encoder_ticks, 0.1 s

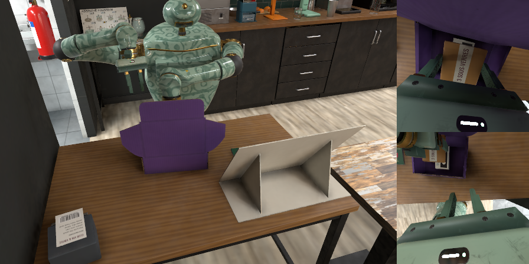R joints 135 59 -86 129 140 -112 93, 446 -215 261, 33 9 -94, 27 -96 1, 33. L joints 113 -7 -92 60 120 -104 99, 598 -85 130, 20 -1 -98, -2 -100 0, 89. Torso joints 191. Base. Camera 1506 -112 739, -83 11 -55, 14 99 -1
3584,2719,1070,3519,3640,776,3102,33,3331,1963,1002,2734,3409,863,3178,89,191,0,0,2048

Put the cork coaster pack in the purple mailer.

3584,2719,1070,3519,3640,776,3102,33,3331,1962,1003,2730,3410,862,3175,78,191,0,0,2048
